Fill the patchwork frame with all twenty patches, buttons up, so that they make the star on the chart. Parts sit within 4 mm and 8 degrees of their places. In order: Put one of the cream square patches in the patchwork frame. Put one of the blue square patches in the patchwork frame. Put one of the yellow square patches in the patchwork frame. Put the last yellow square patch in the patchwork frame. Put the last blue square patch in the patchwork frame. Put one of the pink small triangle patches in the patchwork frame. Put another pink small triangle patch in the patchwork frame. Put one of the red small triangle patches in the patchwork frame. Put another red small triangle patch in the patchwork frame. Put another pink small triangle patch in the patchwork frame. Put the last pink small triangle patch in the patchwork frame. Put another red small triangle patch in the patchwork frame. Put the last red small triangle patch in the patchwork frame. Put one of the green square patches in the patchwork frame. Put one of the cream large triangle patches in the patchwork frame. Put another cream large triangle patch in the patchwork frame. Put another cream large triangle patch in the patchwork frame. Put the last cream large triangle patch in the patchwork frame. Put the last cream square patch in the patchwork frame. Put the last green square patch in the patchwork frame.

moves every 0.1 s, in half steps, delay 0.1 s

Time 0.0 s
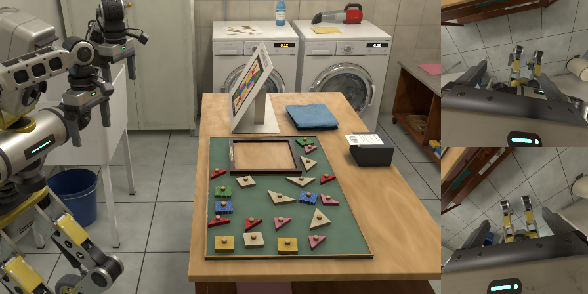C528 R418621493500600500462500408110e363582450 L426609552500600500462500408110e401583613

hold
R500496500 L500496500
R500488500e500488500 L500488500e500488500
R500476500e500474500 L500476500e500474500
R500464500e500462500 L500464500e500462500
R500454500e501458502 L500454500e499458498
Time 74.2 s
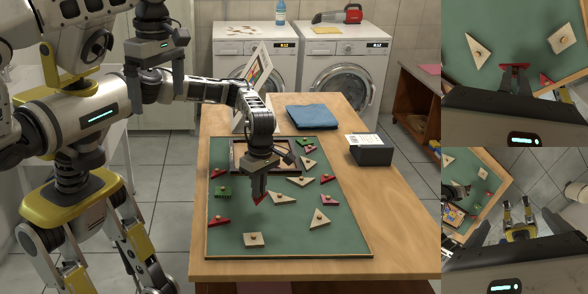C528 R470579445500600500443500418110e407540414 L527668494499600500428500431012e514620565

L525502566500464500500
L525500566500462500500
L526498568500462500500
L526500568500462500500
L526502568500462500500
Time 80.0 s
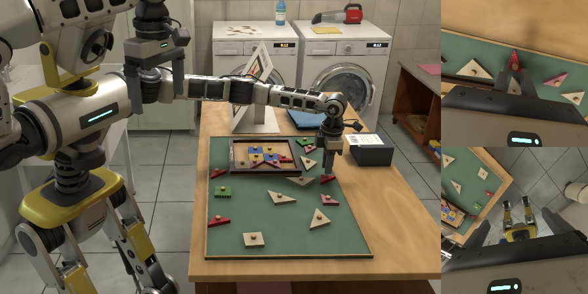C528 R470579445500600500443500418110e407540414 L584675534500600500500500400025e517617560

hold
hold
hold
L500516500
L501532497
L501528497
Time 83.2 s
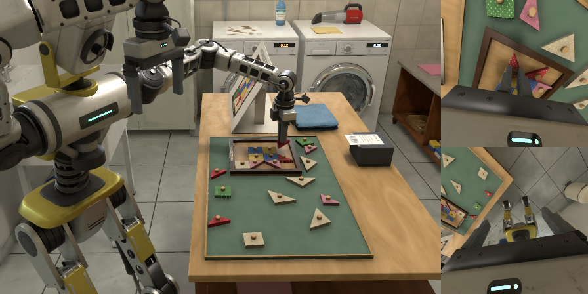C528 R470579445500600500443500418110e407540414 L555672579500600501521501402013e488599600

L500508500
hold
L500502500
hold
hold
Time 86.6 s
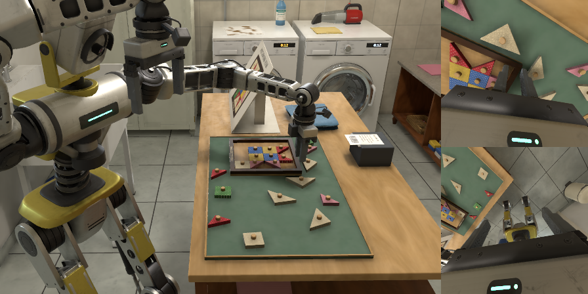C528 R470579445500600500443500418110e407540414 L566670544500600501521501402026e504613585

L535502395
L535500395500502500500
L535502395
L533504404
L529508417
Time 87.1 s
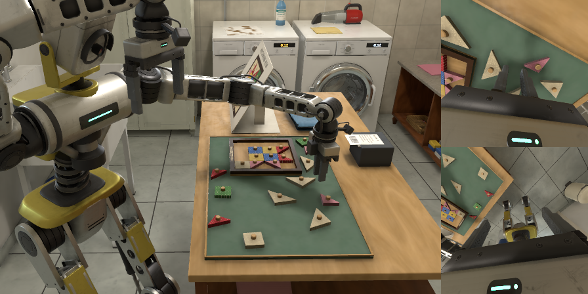C528 R470579445500600500443500418110e407540414 L575671516499600501520501402026e517618560

L521516440
L513522465
L507520487
L501512497
hold
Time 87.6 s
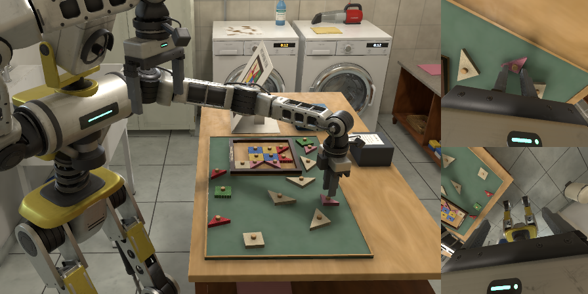C528 R470579445500600500443500418110e407540414 L579675505499600501520501402026e519619544

hold
hold
L500518500
L499532498
L499528498
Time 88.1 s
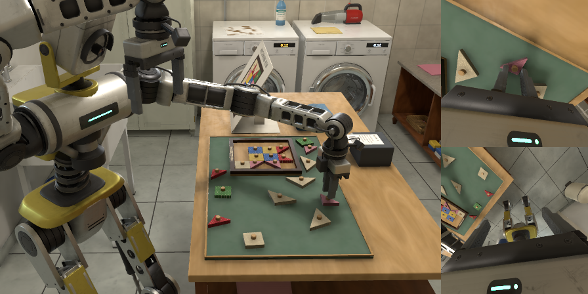C528 R470579445500600500443500418110e407540414 L579678504500600501520501402026e519619544

L499512498
L500504500
hold
hold
L500500500500500500475
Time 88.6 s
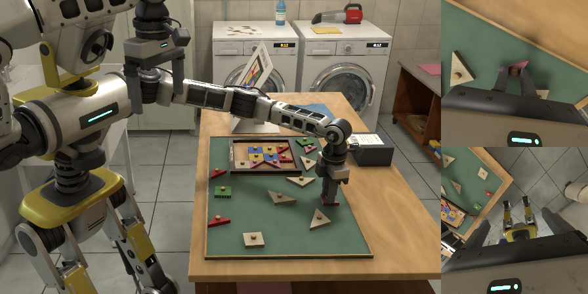C528 R470579445500600500443500418110e407540414 L579680504500600501520501402026e519621544

hold
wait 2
L500496500
L499482503
L498466505500498500500
L491450521500488500500
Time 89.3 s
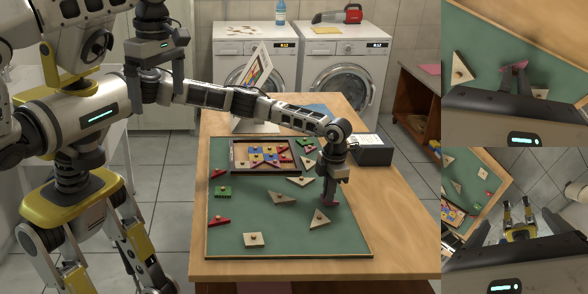C528 R470579445500600500443500418110e407540414 L579679504500600501520501402012e519620544

L483444539500478500500
L478458556500470500500
L473480563500466500500
L471494567498464501500
L472498568498462501500
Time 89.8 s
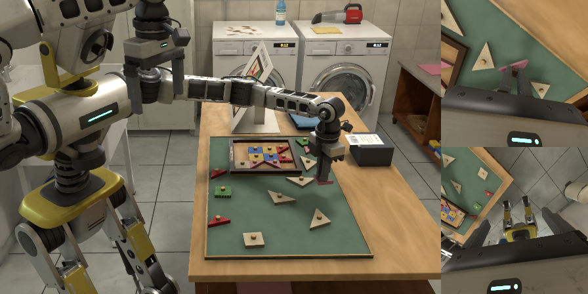C528 R470579445500600500443500418110e407540414 L574668515500600501540501408012e517617559

L474500567501462502500
L473500566501464502500
L471500567500464500500
L472500568500464500500
L474500567500464500500
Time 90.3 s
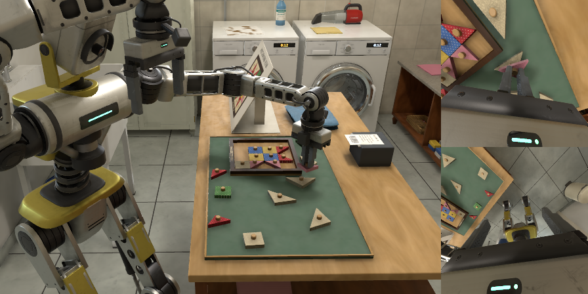C528 R470579445500600500443500418110e407540414 L567668533500600500569500427012e510615577

L474500567500464500500
L473500566500462500500
L471498567500462500500
L474500567500464500500
L474500567499464503500
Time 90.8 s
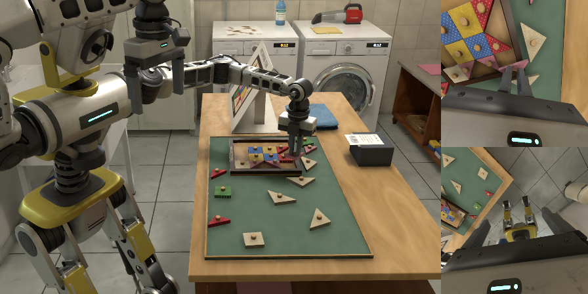C528 R470579445500600500443500418110e407540414 L560668551501600501589500455012e500609591

L471500567499464503500
L471498567500464500500
L474500567500464500500
L474500567500462500500
L474500567500462500500
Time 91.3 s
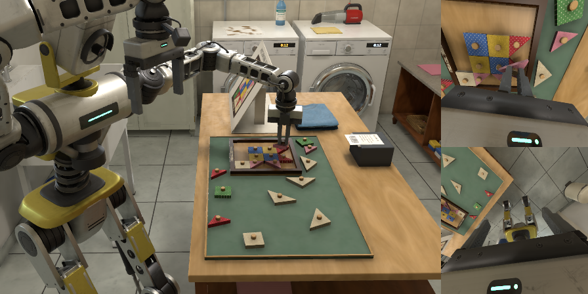C528 R470579445500600500443500418110e407540414 L553668569500600500599500487012e489600600

L473502566500464500500
L476508559500470500500
L481514547502474499500
L487520530502482499500
L492522518500492500500
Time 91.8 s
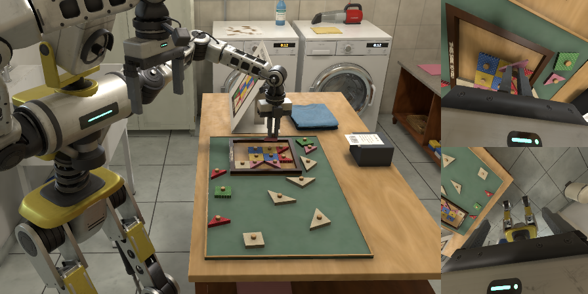C528 R470579445500600500443500418110e407540414 L547669586500600500598500517012e480592604

L498518508
L499514503500498500500
L499508498
L499504498
hold
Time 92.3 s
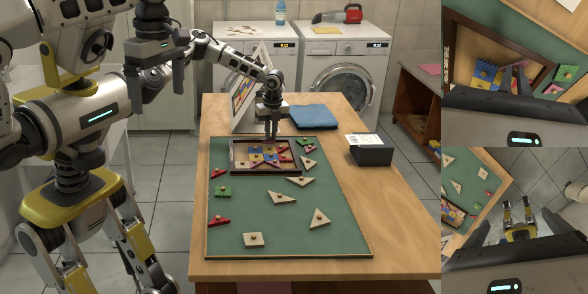C528 R470579445500600500443500418110e407540414 L546673588500600500598500522012e480592604

hold
L502500499
hold
hold
L501504497
L503508496
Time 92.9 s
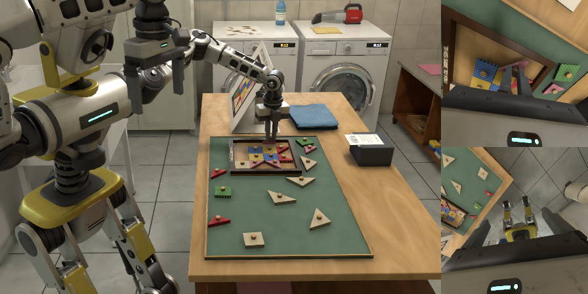C528 R470579445500600500443500418110e407540414 L546674588500600500598500522012e481592604

L501510497
L500510500
L500512500
L500512500
L500512500
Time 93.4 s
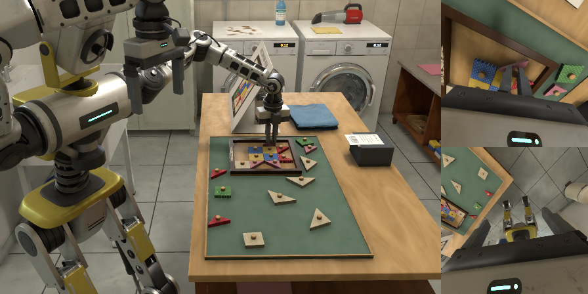C528 R470579445500600500443500418110e407540414 L546677587500600500598500522012e482593603

L500510500
hold
hold
hold
L500500500500500500513
hold
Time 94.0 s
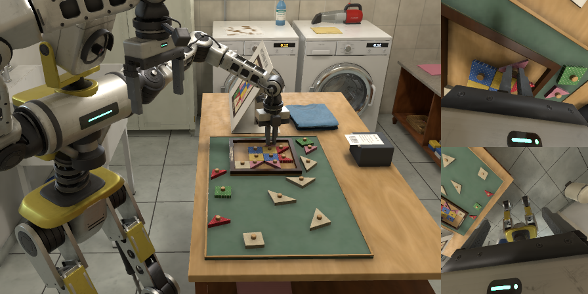C528 R470579445500600500443500418110e407540414 L546678587500600500598500522012e482594603

hold
hold
L502492499500502500500
L503478498
L520466498500508500500
L545464495500518500500
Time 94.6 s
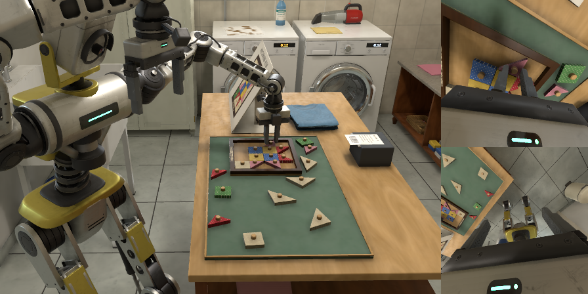C528 R470579445500600500443500418110e407540414 L546676587500600500598500521025e482593603

L570472493500528500500
L582486491500534500500
L588496490500536500500
L588502490500536500500
L579506490502532499500
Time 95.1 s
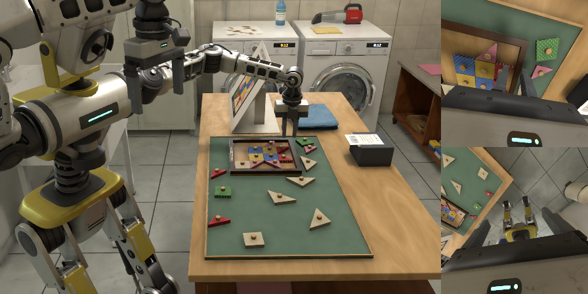C528 R470579445500600500443500418110e407540414 L564670585500600500600500496025e494605596

L569510491502528499500
L550514495502522499500
L530520497502512499500
L514520501502506499500
L505512502502502499500
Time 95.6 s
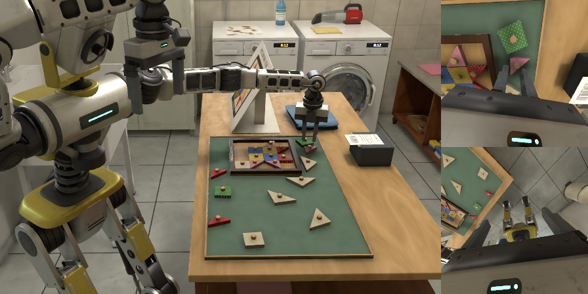C528 R470579444500600500443500418110e407540414 L579673583499600500597500474025e508614580

hold
hold
hold
L502518499
L503534501
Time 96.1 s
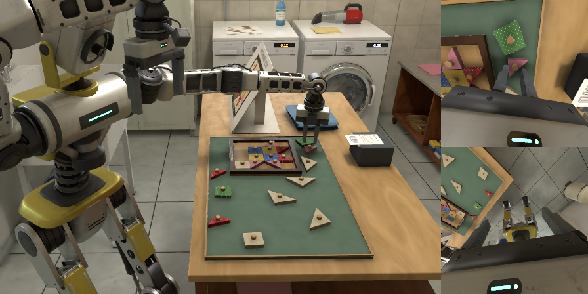C528 R470579445500600500443500418110e407540414 L580675583500600500596500473025e508615579

L502530499
L502514499
hold
hold
L500500500500500500475
